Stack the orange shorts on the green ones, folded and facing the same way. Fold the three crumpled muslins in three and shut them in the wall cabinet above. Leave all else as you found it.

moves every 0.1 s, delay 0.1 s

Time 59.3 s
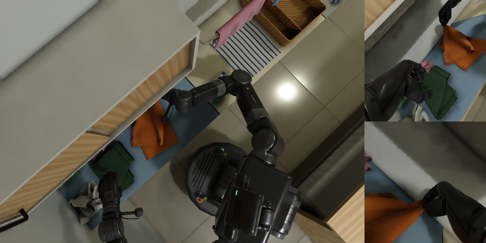C583 R467763322466591523424459550000t515549620i518559626m504555625r487550622l472552609e569761329 L436753222493598519526520405041t515481624i521425625m504425625r487425622l473423609e466736120

L505508537502510503500t500501500m500499500r500499500l500499500
L505510537501510503500
L504510536501510503500t500502500i500499500r500499500l500499500
L504509536502510502500
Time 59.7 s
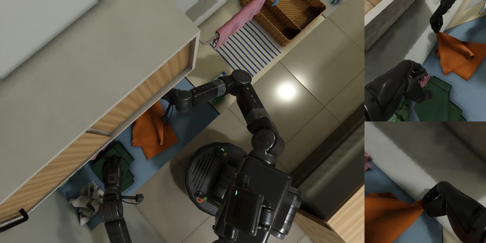C583 R467763322466591523424459550000t515549620i518559626m504555625r487550622l472552609e569761329 L437758238492597521510522403043t514482624i521424625m504424625r487424622l473422610e461740133

L504510536502510502500e494505532
L504510535501510503500
L503509535500510503500
L503510536500510503500
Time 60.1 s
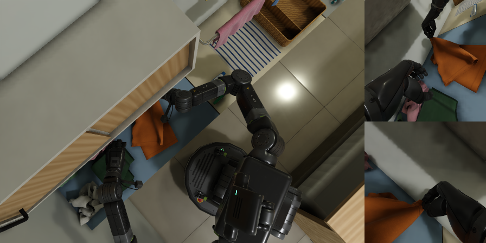C583 R467763323466591523424459550000t515549620i518559626m504555625r487550622l472552609e569761329 L439762254493597524495524403045t514483624i521423625m504424625r487423622l473421610e458743147

L502511536499510503500
L503512535499510503500
L502511532499510503500
L502507520500506502500
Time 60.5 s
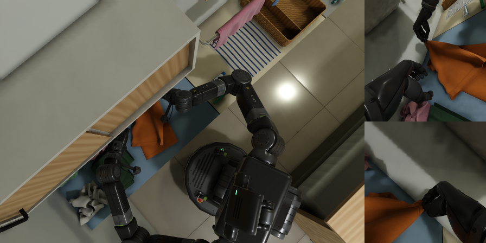C583 R467763323466591523424459550000t515549620i518559626m504555625r487550622l472552609e569761329 L439767268493597524481522404045t514483624i521423625m504424625r487423622l473421610e458744164

L501501506
hold
hold
hold
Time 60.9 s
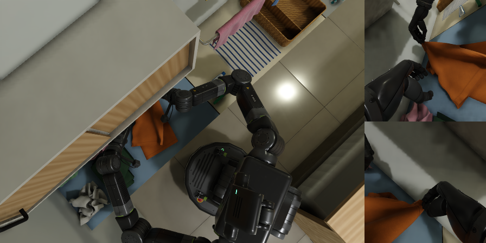C583 R467763323466591523424459550000t515549620i518559626m504555625r487550622l472552609e569761329 L440770275492597524474521406045t514483624i521423625m504424625r487423622l473421610e459744170

hold
L500499499
L499499498
L499499498
hold
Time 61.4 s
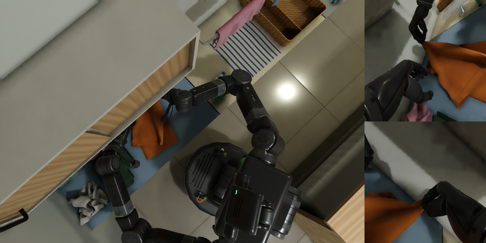C583 R467763323466591523424459550000t515549620i518559626m504555625r487550622l472552609e569761329 L440770275492597524474521406045t514483624i521423625m504424625r487423622l473421610e459744170

hold
R505502503501500501500
R510505507501500502500
R512506509502500503500
